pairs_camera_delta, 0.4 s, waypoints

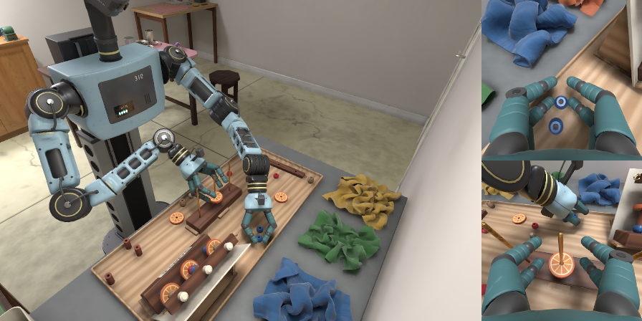R -79 90 889, 72 69 8, -45 55 -70, 56, tips 19 -37 131, 19 36 131, -19 37 131, -19 -37 131. L 55 231 836, 4 99 -14, -100 3 -6, 12, tips 19 14 130, 19 -14 130, -19 -19 131, -19 18 130. Base. Camera 736, 2 -78 -63

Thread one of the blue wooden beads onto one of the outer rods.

R: position x=-13 y=-56 z=-62 rotation rx=-0.1 ry=+0.1 rz=+0.0 grip=+1 thumb thumb_x=+0 thumb_y=+0 thumb_z=+0 index index_x=+0 index_y=+0 index_z=+0 middle middle_x=+0 middle_y=-1 middle_z=+0 ring ring_x=+0 ring_y=-1 ring_z=+1 | L: position x=-3 y=-13 z=-4 rotation rx=+0.1 ry=-0.1 rz=+0.1 grip=+4 thumb thumb_x=+0 thumb_y=+2 thumb_z=+0 index index_x=+0 index_y=-3 index_z=+1 middle middle_x=+0 middle_y=+4 middle_z=+0 ring ring_x=+0 ring_y=-2 ring_z=+1 | base forward=+0 left=+0 turn_left=-0.1
